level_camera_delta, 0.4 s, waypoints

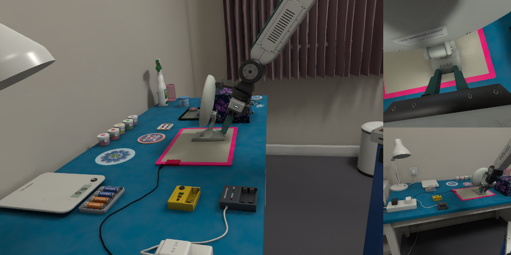R 90 321 921, -45 89 10, 22 0 97, 30. Camera 364, -3 32 95, 100 9 0

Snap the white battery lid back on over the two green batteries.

R490495503500500500512
